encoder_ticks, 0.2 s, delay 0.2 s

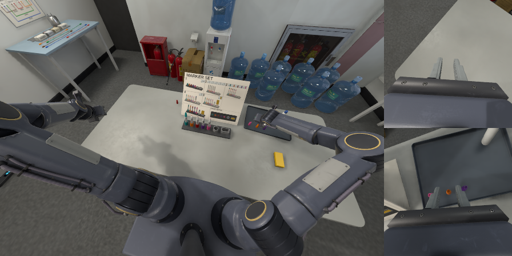R joints 34 59 37 87 75 -40 74, 650 -305 72, 55 -15 -82, -26 -97 0, 35. L joints 85 16 33 103 -8 13 156, 370 626 206, 52 33 -79, 54 -84 0, 26. Torso joints 499. Base. Head 14 56. Camera 42 18 760, 54 14 -83, 24 -97 0
2433,2714,2472,3034,2897,1590,2891,35,3018,2230,2428,3215,1958,2198,3828,26,499,0,0,2048,2207,2685

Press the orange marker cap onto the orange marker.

2432,2725,2467,3029,2886,1594,2898,35,3018,2230,2427,3215,1957,2198,3828,26,498,0,0,2048,2206,2685
